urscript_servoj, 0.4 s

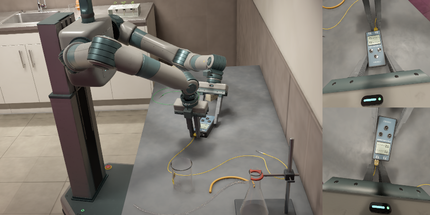R joints -59 133 35 102 -63 48 -47, 603 -328 24, 4 20 -98, 99 -17 0, 16. L joints 64 -2 -57 70 -105 82 -41, 638 -207 22, -11 -56 -82, -98 18 0, 64. Torso joints 666. Base. Camera 863 -1674 868, -25 85 -46, 97 24 -9
servoj([-1.0303, 2.3291, 0.6115, 1.7740, -1.0916, 0.8351, -0.8193]) # right
rq_move(224) # right
servoj([1.1172, -0.0312, -0.9946, 1.2136, -1.8310, 1.4362, -0.7226]) # left
rq_move(128) # left
set_torso([0.666])
set_base([0.000, 0.000, 0.0000])

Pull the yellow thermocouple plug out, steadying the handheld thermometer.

servoj([-1.0185, 2.3010, 0.5988, 1.7684, -1.0956, 0.8540, -0.8472]) # right
rq_move(240) # right
servoj([1.1148, -0.0281, -0.9942, 1.2119, -1.8305, 1.4367, -0.7265]) # left
rq_move(148) # left
set_base([0.000, 0.000, -0.0001])
